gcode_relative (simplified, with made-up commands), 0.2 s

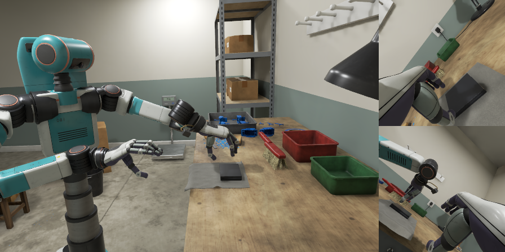R 519 92 101, 58 58 -57, 40 41 82, 80, tips 15 0 122, 21 95 122, 4 95 123, -12 95 120, -28 95 102. L 587 361 69, 6 27 -96, -72 -65 -23, 58, tips 15 -8 122, 21 -76 123, 4 -87 123, -13 -87 119, -28 -86 105. Camera 1157 -298 391, -73 64 -24, 67 74 -5

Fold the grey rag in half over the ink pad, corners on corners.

T1 G91 G1 X0.0 Y0.0 Z0.0 A0.0 B0.0 C0.0 S62.9
T1 M100 (thumb) 0.0 6.7 0.0
T1 M100 (index) 0.0 -4.4 0.4
T1 M100 (middle) 0.0 -6.9 0.0
T1 M100 (ring) 0.0 -7.4 0.0
T1 M100 (little) 0.6 -4.2 1.3
T2 G91 G1 X-15.1 Y3.4 Z0.9 A1.6 B-7.5 C-2.4 S46.0
T2 M100 (thumb) 0.1 -3.5 0.0
T2 M100 (index) 0.0 1.8 0.1
T2 M100 (middle) 0.0 7.0 0.0
T2 M100 (ring) 0.0 6.9 0.0
T2 M100 (little) 0.9 6.2 1.0
